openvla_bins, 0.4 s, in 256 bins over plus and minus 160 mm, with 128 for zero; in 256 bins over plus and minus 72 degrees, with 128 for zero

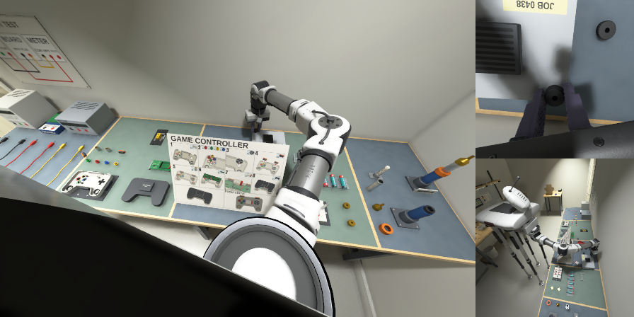R 94 -151 838, 0 59 80, -98 16 -12, 23. Base. Head 21 54. Camera 656, 0 -59 -80

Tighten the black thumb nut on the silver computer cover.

128 128 128 128 135 138 31 128 128 128 128 128
